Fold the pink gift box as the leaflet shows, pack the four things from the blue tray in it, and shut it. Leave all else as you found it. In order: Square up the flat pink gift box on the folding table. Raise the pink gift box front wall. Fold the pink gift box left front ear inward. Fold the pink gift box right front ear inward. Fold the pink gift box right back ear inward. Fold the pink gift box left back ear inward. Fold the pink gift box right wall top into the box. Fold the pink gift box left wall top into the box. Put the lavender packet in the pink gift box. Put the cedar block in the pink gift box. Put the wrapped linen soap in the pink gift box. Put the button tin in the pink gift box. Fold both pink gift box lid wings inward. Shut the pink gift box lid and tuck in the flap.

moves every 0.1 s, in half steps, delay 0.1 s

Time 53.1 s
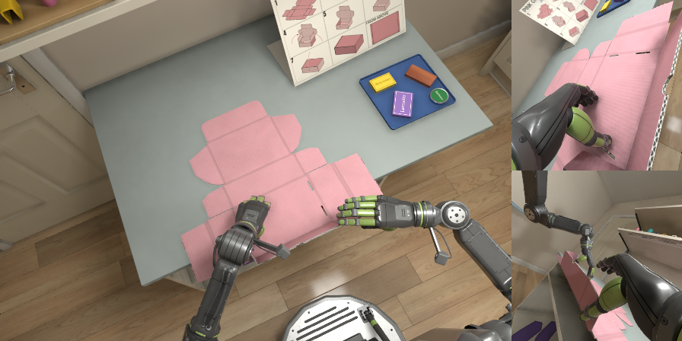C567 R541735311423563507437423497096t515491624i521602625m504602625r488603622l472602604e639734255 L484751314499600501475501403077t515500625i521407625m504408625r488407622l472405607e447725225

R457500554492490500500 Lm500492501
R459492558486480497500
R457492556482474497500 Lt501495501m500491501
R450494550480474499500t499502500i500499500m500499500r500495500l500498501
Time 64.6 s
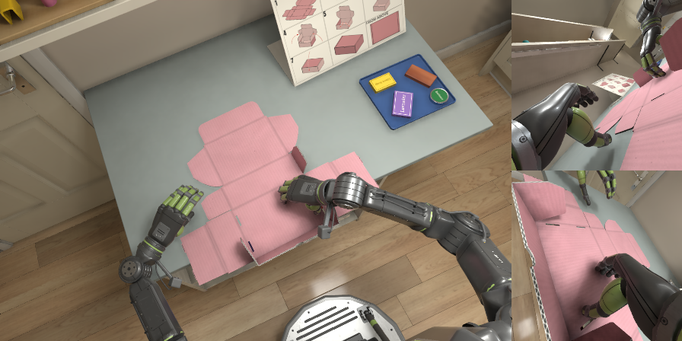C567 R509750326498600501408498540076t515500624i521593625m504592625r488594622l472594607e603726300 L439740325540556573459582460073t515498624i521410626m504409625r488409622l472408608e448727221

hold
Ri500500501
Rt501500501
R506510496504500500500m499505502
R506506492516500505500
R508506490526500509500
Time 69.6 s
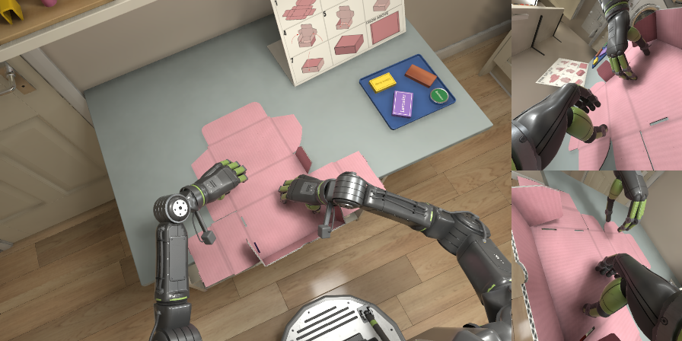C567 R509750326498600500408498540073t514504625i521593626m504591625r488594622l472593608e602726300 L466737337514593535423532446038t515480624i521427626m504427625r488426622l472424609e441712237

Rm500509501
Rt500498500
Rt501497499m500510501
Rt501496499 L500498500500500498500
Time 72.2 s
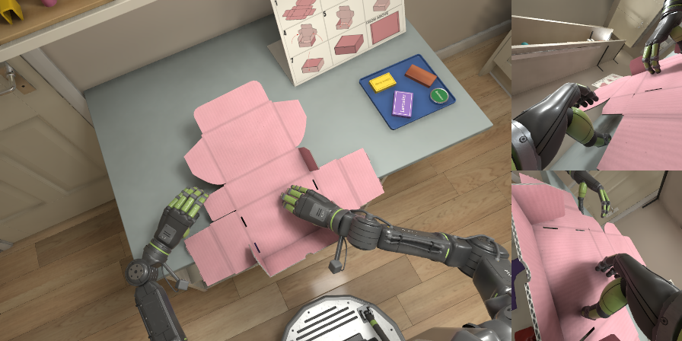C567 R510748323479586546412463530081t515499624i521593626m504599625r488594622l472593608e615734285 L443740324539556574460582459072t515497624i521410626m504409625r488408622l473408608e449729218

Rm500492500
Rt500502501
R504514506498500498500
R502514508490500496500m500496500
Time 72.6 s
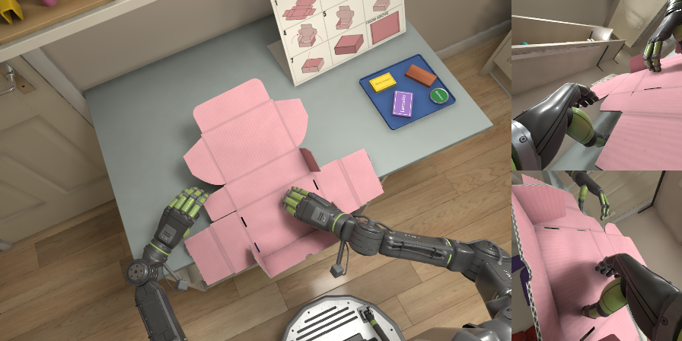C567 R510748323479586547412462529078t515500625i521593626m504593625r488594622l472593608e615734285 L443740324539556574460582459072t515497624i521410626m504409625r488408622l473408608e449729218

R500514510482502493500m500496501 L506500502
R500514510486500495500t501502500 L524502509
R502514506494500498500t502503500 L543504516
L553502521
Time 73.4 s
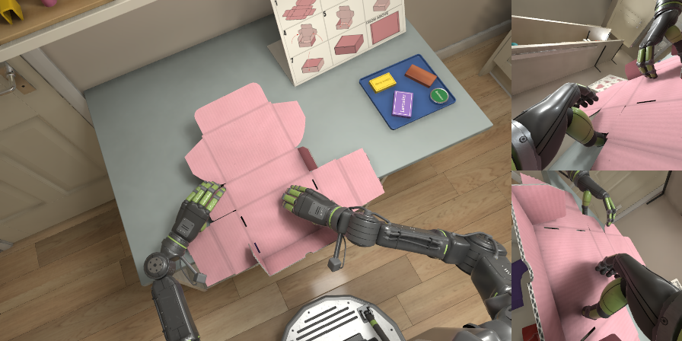C567 R509749324485593534410473535078t514500624i521593626m504592625r488594622l472593608e611732291 L454741328538556573459582459069t514494624i521411626m504410625r488410622l473409608e453732218

R499520512471500489500 L500496506t501501501i500501500r500501500l499500500
R502522510471500489500t503506501m500499501 L500498506498500502500l500499500
R502524508471500489500 Lt501504500i500499500
R502528508471500487500t503507501m499500501 L500496504498500502500t501502500
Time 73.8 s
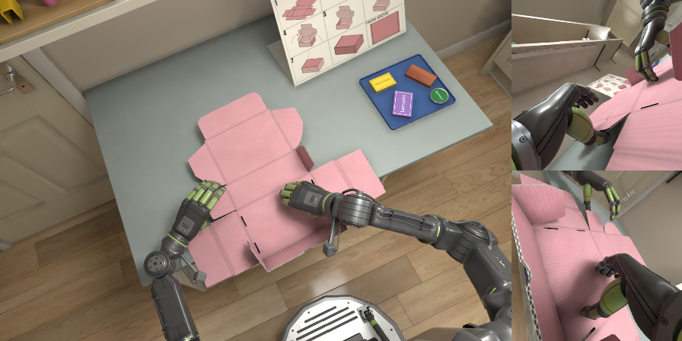C567 R509749325493599514408488538078t514499624i521593626m505592625r488594622l472593608e605728298 L454741329538558573458581458069t515495625i521412626m504411625r488412622l472409608e452731219

R502530506472500489500 L502494504498502504500t501502500r500503500l500504501
R504528502482500493500t503508501e496494508 L508490508494504508500t500490500i500505500m500503500r500505500l500506501
Rt503508501m499501501 L516484511487506511500t501475498i500512499m500507499
Rm499502502 L518480511485506515500t502462495i500518499m500510499
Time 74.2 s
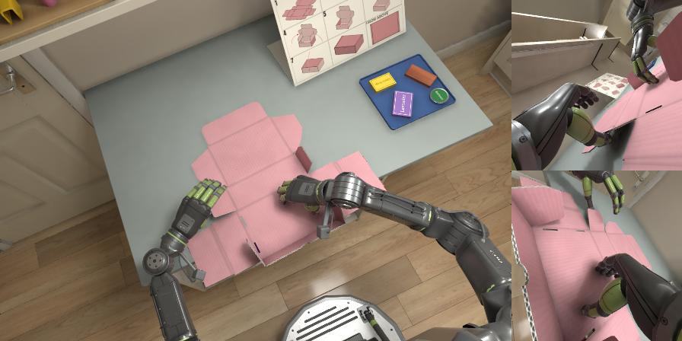C567 R508750326498600500408499539075t516501624i521592625m504591625r488594622l472593608e602725301 L455740330537562570454577456064t515493625i521415626m504413625r488415622l473414610e450729220

Rm499503502 L519478513485506517500t502467493i500516499m500508499e468470508
L521482513483508517500t499512501i500495501m500501501r500503500l500502500
L525486513481510517500t498524503i500492501m500501501r500505500l500504500
Rt502505501m499504502 L527490515479510519500t498527502
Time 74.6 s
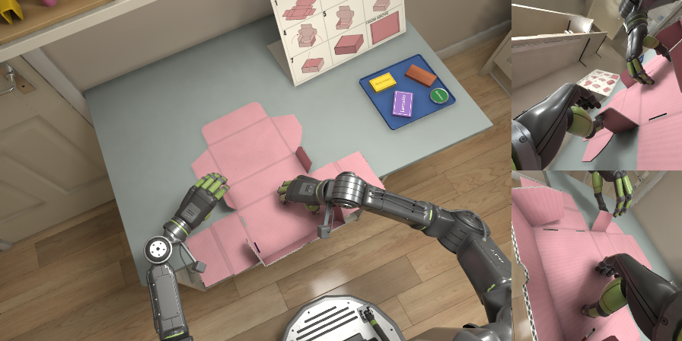C567 R508750326498600500408499539075t516501624i521592626m504591625r488594622l472593608e602725301 L459737332532574559443565450036t516474623i521425626m504420625r488418622l473416610e444722223

Ri500501500 L529492517479510521500t499512501i500502500m500504500r500505500l500504500
Rm499505502 L531496515479510523500l500503500
Rt501505500 L533502516479510523500t501502500i500505500m500504500r500505500l500504500
Rm499506502 L535504518479508521500t502486499i500505499m500502499r500505500l500506500
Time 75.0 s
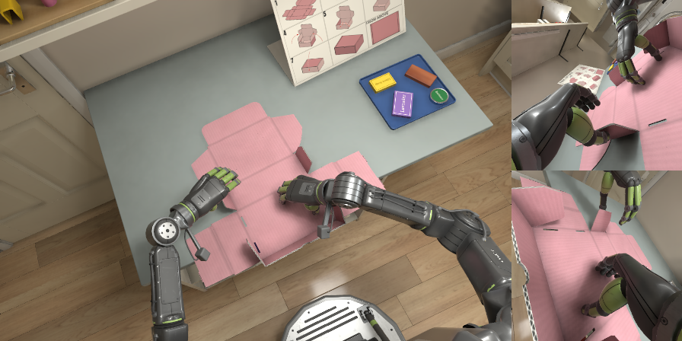C567 R508750326499600500408499539075t516502625i521593626m504591625r488594622l472593608e602725301 L465736335523587545429546446055t513494625i521424626m504424625r488424622l473421610e441715231

Rt501504500i500499500 L535508518479508521500t503471496i500510497m500504498
Rm499506502 L537516520481508517500t504461491i500515496m500507498
Rm499507502 L537524524483506513500t503467490i500514496m500507498
L531528519488506509500t501488496i500504499m500502499
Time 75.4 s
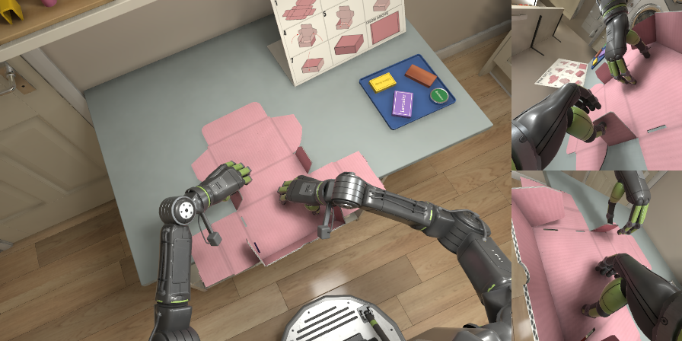C567 R508750326498600500408498539075t515502624i521593626m504591625r488594622l472593608e602725301 L471738338513594532422529445021t516468621i521435623m504429624r488428622l473426610e442711239

L521526513490504508500t498521507i500490504m500498502r499502500l500501500
R506528498m499508502 L514526509492502506500t497527509i500489504
Rt501503501 L510526506494502506500t498527507
L508516504496502504500t499516502
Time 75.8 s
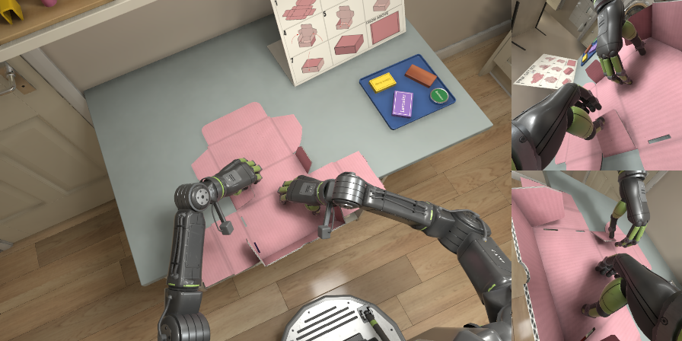C567 R509750326498600500408498539075t516502624i521592626m504591625r488594622l472593608e603725301 L476745341507597522418519446030t515475624i521431625m504430625r487430622l472427610e447710246

Rt500502501m498509502 L500502502500500500500t500513500i500496500m500497500r500496500l500497500
Rt500502500 L486478493506498494500i500496500
L475460487512496491500t501504500m500497500
Rt500501500 L463456480517492487500t501499500
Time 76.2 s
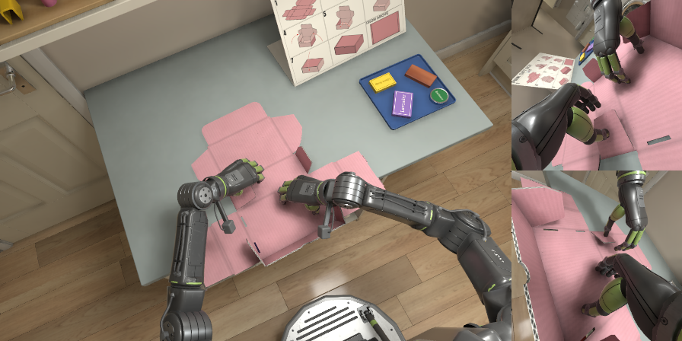C567 R509750326498600500408498539075t515502625i521592626m504591625r488594622l472593608e603725301 L475743340509597524419521446048t514490625i521427625m504427625r487426622l472425610e445710243

Rm499510501 L459464476519492485500t501495500
L473480485512496491500t500491499
Rt500501500m499511501 Lt500492499
Rt501500500 L502498504t500494500
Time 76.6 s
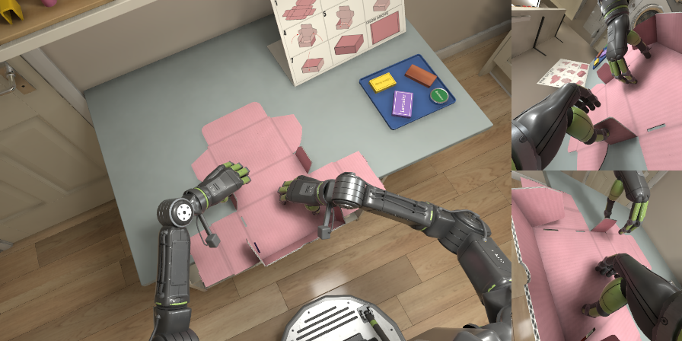C567 R509750325498600500408498539075t515502625i521592626m504591625r488594622l472593608e603725301 L469737336515593535423533445043t515484624i521427625m504426625r487426622l472424610e441712236

Lt500496500
Rm499511501 Lt500497500
Rt500499500m499512501 Lt500497500
L500500500t500496500i500502500m500502500r500503500l500501500
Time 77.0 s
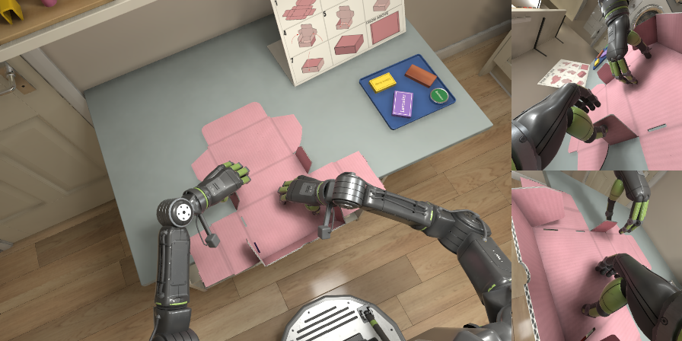C567 R509750326498600500408498539075t515502624i521592626m504592625r488594622l472593608e603725301 L469737337515593535423533445039t515480624i521427625m504426625r487426622l472424610e441712236

R508524498504500498500 L496494496494500498500t500493499i500504500m500501500r500506500l500505500
R510516496514500503500 L492488492484500493500t502480495i500511498m500505499
R510514494520500507500t500498500m499508500 L492482490480502491500t503467488i500519495m500510497r500501500l500501500
R508512492524498509500t499498500m499503500 L495482486478502491500t500506501i500498500m500502500
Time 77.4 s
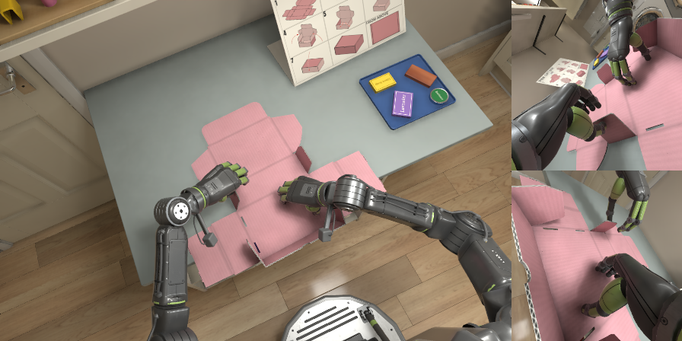C567 R509749326496600507408494539079t516502624i521592626m503601626r488594622l472593608e605727299 L468735335518594528424531443018t516466622i521435624m504430624r487431622l472429610e440710238

R510512492524498509500m499500500 L495480484478502493500t498520505i500491502
R510514492522500509500t498498500m500498500 L495482484478502493500i500489503m500496502
R508514494522500509500m501495500 L495482484480502491500t499507502
R508514496524500509500m501493500 L495484484480502493500i500499500
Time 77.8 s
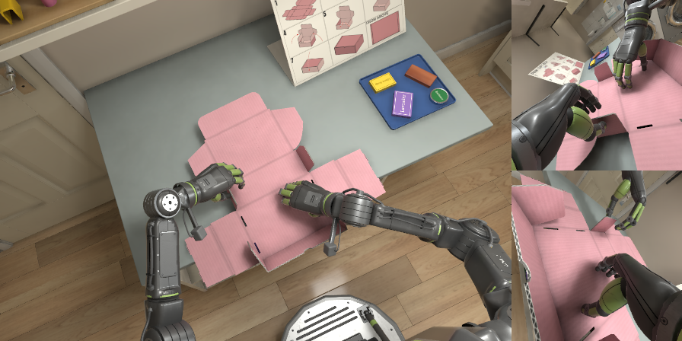C567 R509749325489597523409481537080t516502625i521592626m503602626r488594622l472593608e610729294 L466732331524596513425527440032t515477624i521430626m504430625r487430622l472427610e439705241

R510516496524498509500t498497500m501492500 L495486484478502493500t500499500e495476514
R510516496524498509500m501492500 L495486484478502493500
R510516496524500509500m501492500 L495486484478502493500
R510518498522500509500t497497499m501492500 L497486484478502493500t500496500i500502500m500502500r500504500l500502500
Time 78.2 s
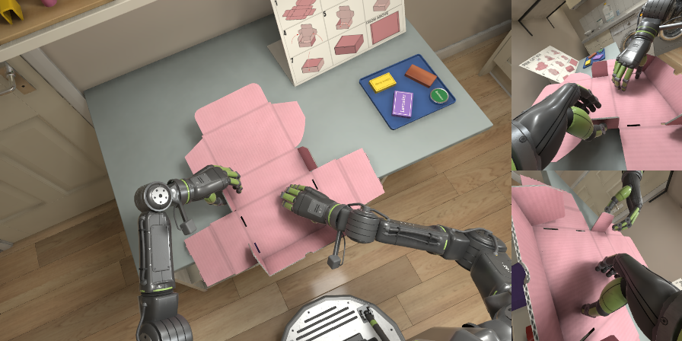C567 R509748324482590539411468532078t516502625i521592626m504597625r488594622l472593608e614733288 L465729327530595497425521437032t515477625i521430625m504430625r487430622l472427610e439701244

R508518500516500505500 L500490492486502495500t500494500i500505500m500505500r500506500l500504500
Rm500495501 L504496500494500498500t500494500m500505500r500506500l500505500
Rm500496501 L508500504t500494500i500505500m500505500r500504500l500505500
L508500504t500498499i500501500m500501500l500505500
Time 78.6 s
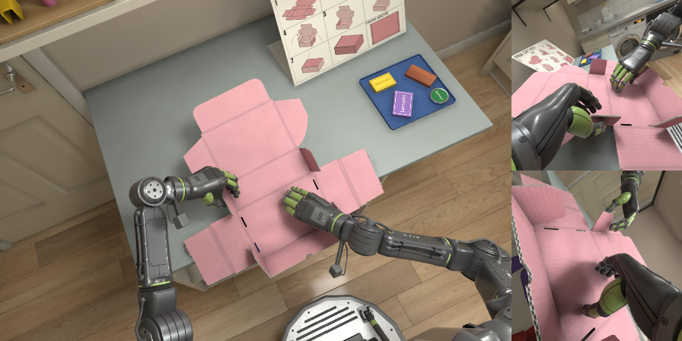C567 R509748323479586547412462530075t515502624i521593625m504592625r488594622l472593608e615734285 L465727325533594489426518436021t515471625i521434625m504435625r487436622l472432610e439699246

Rt498496500 L510500504t501486496i500507498m500504499
L510500504t503475490i500513496m500507497
L508500504t504470486i499516494m500509496r500503500l500502500
Rm501498500 Lt502482492i499510497m500505498r500504500l500504500
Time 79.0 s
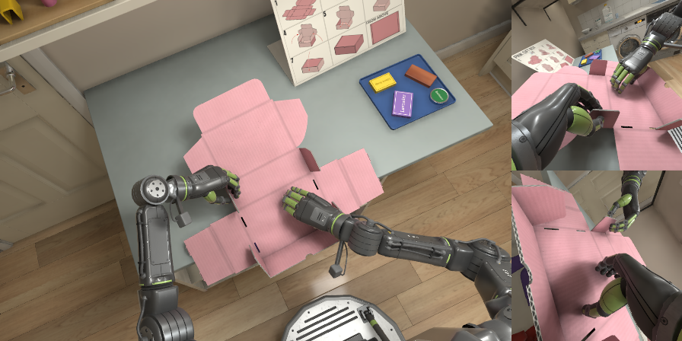C567 R509748323479586547412462530075t515502625i521592626m504592625r488594622l472593608e615734285 L466728326533594489426518436000t516455620i521443623m504440624r487438622l472436610e440700246

Lt501493497i500507498m500503499r501505499
Rt499495499 Lt501490496i500509497m500504499r501505498
Lt503477487i499516493m501508497r501507497
Rm500499501 Lt504473484i499518492m501509496
Lt504472483i500519491m501510496l500502500
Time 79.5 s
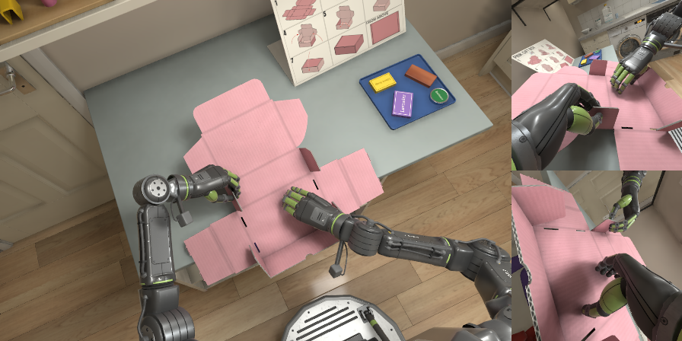C567 R509748323479586547412462530075t515501624i521592626m504592625r488594622l472593608e615734285 L466728326533594489425518436000t516454620i520443624m504441624r487440622l472440610e440700246

Li500520491l500503500
Lm500511496
Rm500500501
Lt506472483i503521490m500511495
